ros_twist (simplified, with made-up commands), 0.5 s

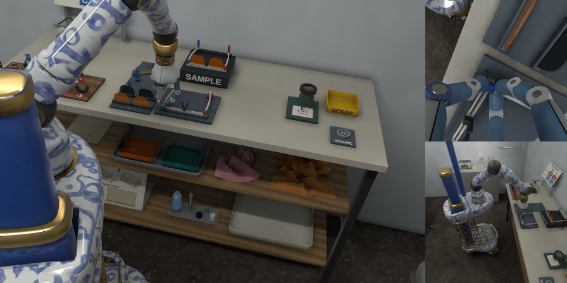R 379 -327 34, -1 1 -100, 91 -41 -1, 7, tips 0 -19 145, 7 3 145, -6 4 144. Base. Camera -744 -221 798, 75 -19 -63, -18 -98 7

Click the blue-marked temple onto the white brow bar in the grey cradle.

twist: {linear: {x: 0.001, y: 0.002, z: 0.030}, angular: {x: 0.00, y: 0.00, z: 0.00}}
gripper: {position: 0.039}
thumb: {thumb_x: 0.000, thumb_y: 0.000, thumb_z: 0.000}
index: {index_x: 0.000, index_y: 0.000, index_z: 0.000}
middle: {middle_x: 0.000, middle_y: 0.000, middle_z: 0.000}
cmd_vel: {linear: {x: 0.000, y: 0.000}, angular: {z: 0.000}}
